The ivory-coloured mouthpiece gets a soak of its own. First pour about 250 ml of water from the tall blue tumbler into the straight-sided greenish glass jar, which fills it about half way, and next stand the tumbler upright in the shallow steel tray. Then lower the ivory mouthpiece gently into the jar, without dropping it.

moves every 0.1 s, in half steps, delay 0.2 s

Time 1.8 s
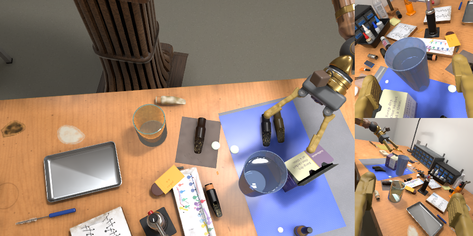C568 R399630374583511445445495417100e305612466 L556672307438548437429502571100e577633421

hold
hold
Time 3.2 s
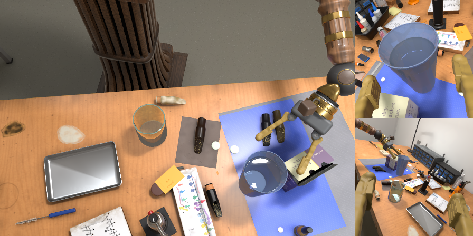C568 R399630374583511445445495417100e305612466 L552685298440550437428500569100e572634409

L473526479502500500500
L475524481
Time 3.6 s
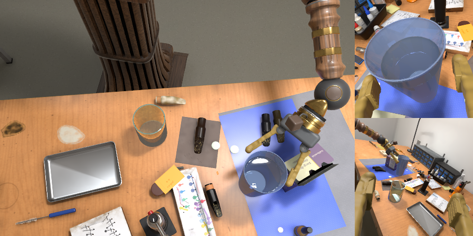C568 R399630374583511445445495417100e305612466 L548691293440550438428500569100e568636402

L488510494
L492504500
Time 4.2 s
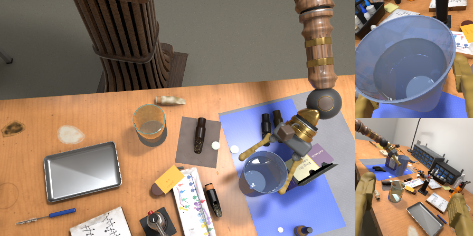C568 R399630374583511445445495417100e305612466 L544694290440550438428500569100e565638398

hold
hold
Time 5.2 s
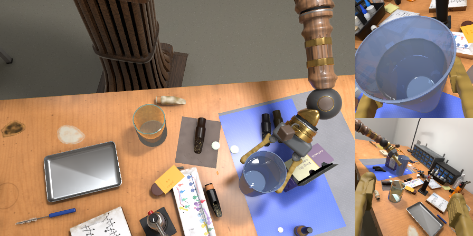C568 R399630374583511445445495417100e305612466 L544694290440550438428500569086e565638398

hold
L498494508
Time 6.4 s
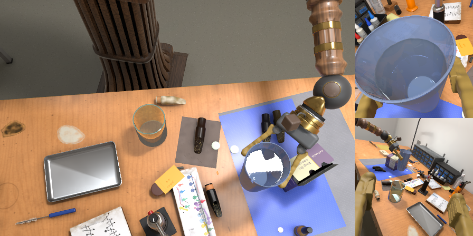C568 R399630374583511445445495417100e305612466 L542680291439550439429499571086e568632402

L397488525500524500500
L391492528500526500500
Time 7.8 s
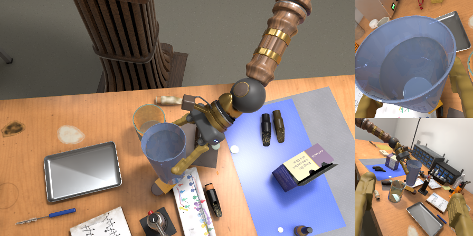C568 R399630374583511445445495417100e306612466 L489679301422549460466521592086e562630394

hold
hold
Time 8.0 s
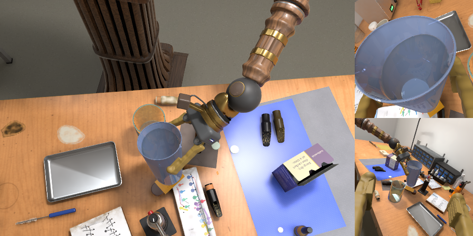C568 R399630374583511445445495417100e306612466 L488679301422549460467523592086e562630394

hold
hold
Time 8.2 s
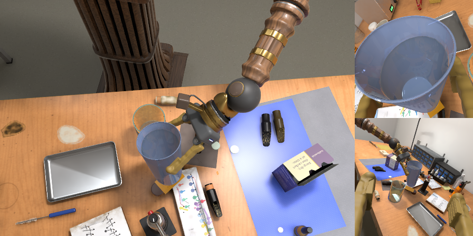C568 R399630374583511445445495417100e306612466 L487679301422549460468524592086e562630394

L502492508
hold
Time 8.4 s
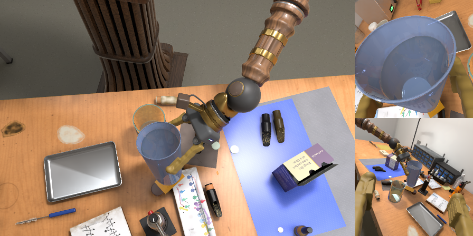C568 R399630374583511445445495417100e306612466 L487679301422549460468524592086e562630394

hold
hold
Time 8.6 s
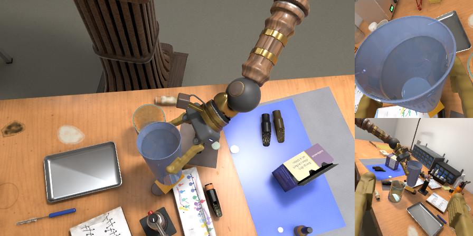C568 R399630374583511445445495417100e306612466 L487679302422549460468524592086e562630394

hold
hold
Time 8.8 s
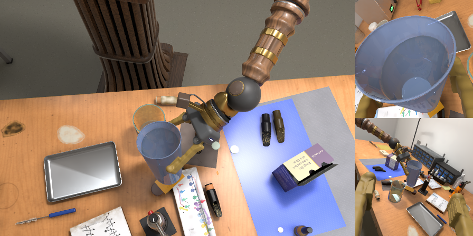C568 R399630374583511445445495417100e306612466 L487679302422549460468524592086e562630394

hold
hold
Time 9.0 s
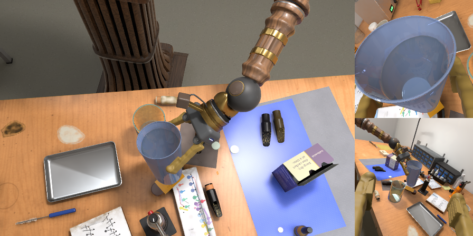C568 R399630374583511445445495417100e306612466 L487679302422549460468524592086e562630394

hold
L500494506498500500500
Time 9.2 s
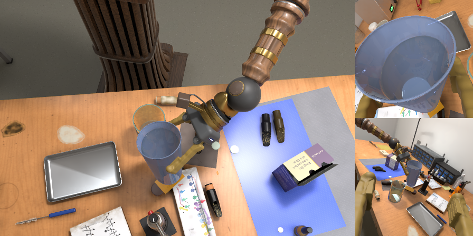C568 R399630374583511445445495417100e306612466 L488679302422549460468524592086e562630394

L500496508494500498500
L498498514488500496500
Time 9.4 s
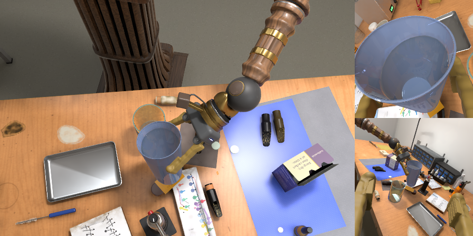C568 R399630374583511445445495417100e306612466 L488679302422549460468524592086e562630394

L497502520480500493500
L495506524472502489500
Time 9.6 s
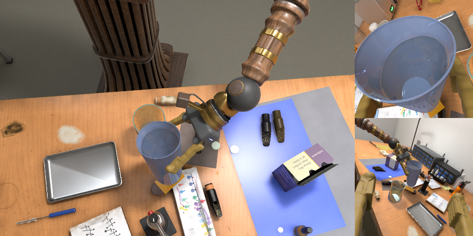C568 R399630374583511445445495417100e306612466 L487679302423548459468525591086e562630394

L493510528468502487500
L493506528464502487500
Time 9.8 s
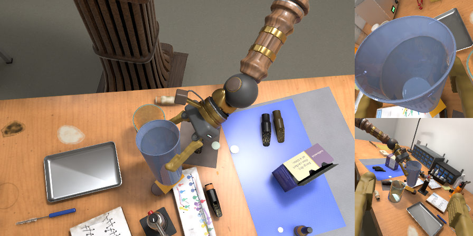C568 R399630374583511445445495417100e306612466 L487680303424547456468532589086e563630396

L493500526463500485500
L495492524461500485500
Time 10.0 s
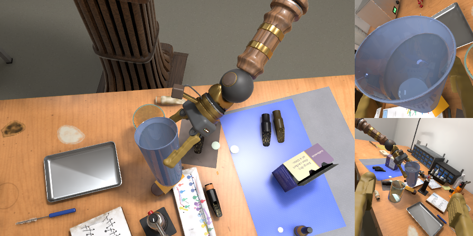C568 R399630374583511445445495417100e306612466 L486681305425546452470542586086e565631397

L495488522461500485500
L497486520464502487500
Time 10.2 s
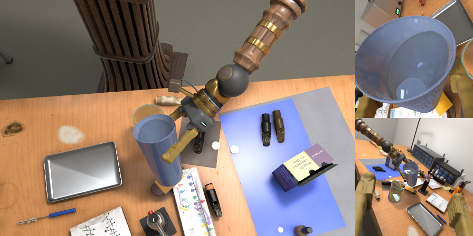C568 R399630374583511445445495417100e306612466 L486682307427543447472552580086e566632400

L497486516468502489500
L498488514472500489500
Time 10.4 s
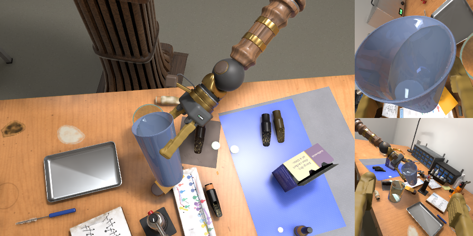C568 R399630374583511445445495417100e306612466 L485681308429539442474562574086e568633401

L498488510476500491500
L498490508480500493500
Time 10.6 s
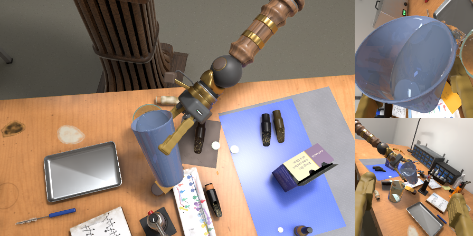C568 R399630374583511445445495417100e306612466 L485681309430536439477570568086e569635403

L498492506484500495500
L500494506486500494500
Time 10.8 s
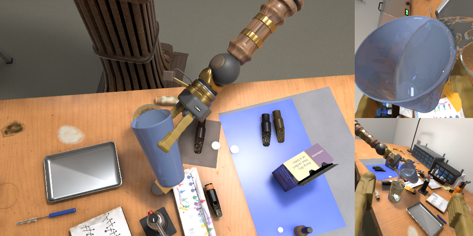C568 R399630374583511445445495417100e306612466 L485680309431533436478575563086e569636404

L500492506486500494500
L500492506486500494500
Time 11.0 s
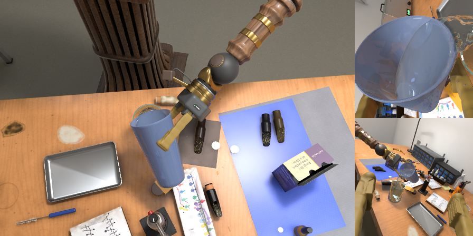C568 R399630374583511445445495417100e306612466 L485680310431532435479578559086e570637405

L500492506486500494500
L500494506486500496500
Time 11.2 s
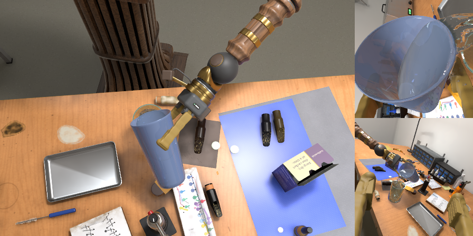C568 R399630374583511445445495417100e306612466 L485680310432530434481580556086e570638405

L500494504486500496500
L498494506488500496500
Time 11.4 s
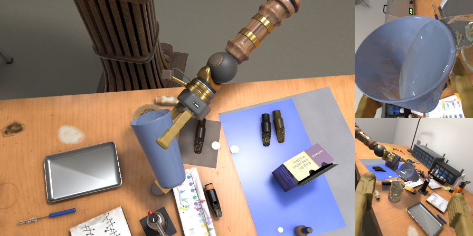C568 R399630374583511445445495417100e306612466 L485680310432529432482583553086e570640406

L498492506488500494500
L498492506488500494500
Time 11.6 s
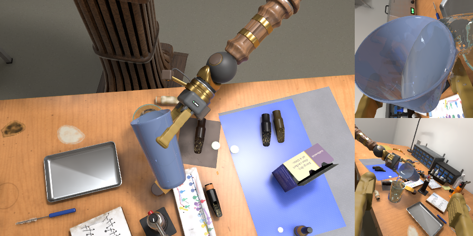C568 R399630374583511445445495417100e306612466 L485680310432527431482585550086e570642406

L500494504488500496500
L500494504488500496500
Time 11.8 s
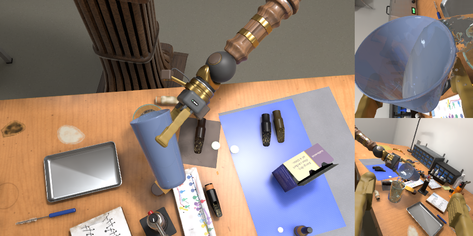C568 R399630374583511445445495417100e306612466 L485680310433526431484586548086e570642407

L500494506490500496500
L500494506490500496500
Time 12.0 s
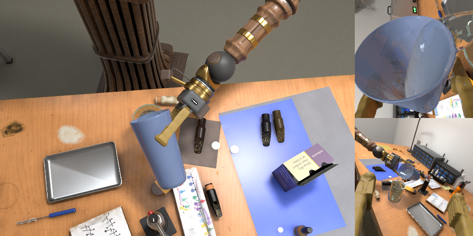C568 R399630374583511445445495417100e306612466 L485680310433524430485588545086e570643407

L500492506490500496500
L500494506490500498500
